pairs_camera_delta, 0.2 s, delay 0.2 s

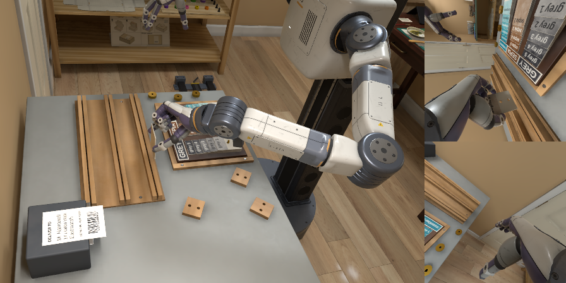R -138 -349 1153, -17 73 67, -94 8 -33, 96, tips 15 -12 123, 21 106 124, 4 106 125, -13 107 122, -28 104 102. L -141 -8 943, -80 55 24, 27 69 -67, 32, tips 15 -14 124, 15 -79 125, 6 -44 67, -10 -41 59, -22 -40 53. Camera 731, 17 -73 -67

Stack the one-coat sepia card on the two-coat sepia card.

R: position x=+0 y=+0 z=+0 | L: position x=+49 y=-38 z=+26 rotation rx=+6.3 ry=+15.0 rz=-14.8 grip=-15 thumb thumb_x=+0 thumb_y=-6 thumb_z=-1 index index_x=+0 index_y=+6 index_z=+0 middle middle_x=+0 middle_y=+0 middle_z=+1 ring ring_x=+0 ring_y=+0 ring_z=+0 little little_x=+0 little_y=+0 little_z=+0
